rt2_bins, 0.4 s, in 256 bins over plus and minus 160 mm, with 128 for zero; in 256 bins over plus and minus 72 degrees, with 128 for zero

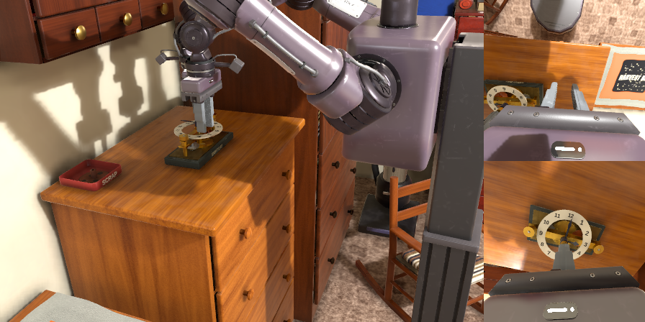R 590 -38 133, 0 0 -100, 42 -91 0, 0. L 447 145 172, 0 0 -100, -8 100 0, 28. Base. Camera -125 1020 574, 43 -79 -43, -89 -46 -4

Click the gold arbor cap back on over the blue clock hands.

0 128 128 118 128 128 129 255 128 128 128 128 128 128 190 128 128 128
